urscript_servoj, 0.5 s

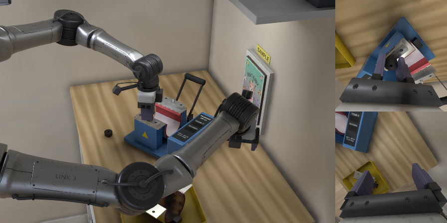R joints 70 11 -52 55 -111 79 -33, 715 -56 235, 20 44 -88, 91 -41 0, 94. L joints 77 47 -91 97 -100 81 -150, 537 254 148, 0 0 -100, 36 93 0, 28. Torso joints 524. Camera 275 -979 1003, 21 80 -56, 97 -25 2
servoj([1.2178, 0.1939, -0.9133, 0.9513, -1.9319, 1.3794, -0.5775]) # right
rq_move(0) # right
servoj([1.3389, 0.8145, -1.5814, 1.6953, -1.7523, 1.4138, -2.6095]) # left
rq_move(179) # left
set_torso([0.524])

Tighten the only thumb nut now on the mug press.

servoj([1.3363, 0.8143, -1.5787, 1.6951, -1.7529, 1.4150, -2.5733]) # left
rq_move(138) # left
